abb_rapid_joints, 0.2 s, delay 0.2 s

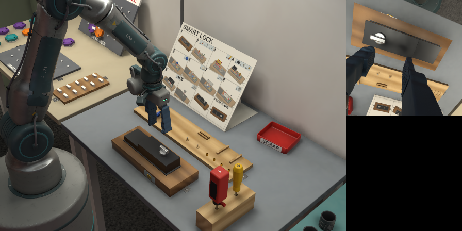R joints 19 18 124 1 38 -10, 432 -133 169, 0 1 -100, 16 99 1, 56. Torso joints 249. Camera -527 -959 1158, 63 49 -61, 61 -79 -1
MoveAbsJ [18.6,17.7,124.4,1.0,38.2,-10.2], vmax, fine, tool0;
g_MoveTo 56.0;
Set_torso [249.4];

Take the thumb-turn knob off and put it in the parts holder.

MoveAbsJ [25.5,19.2,126.3,-0.1,34.6,-14.3], vmax, fine, tool0;
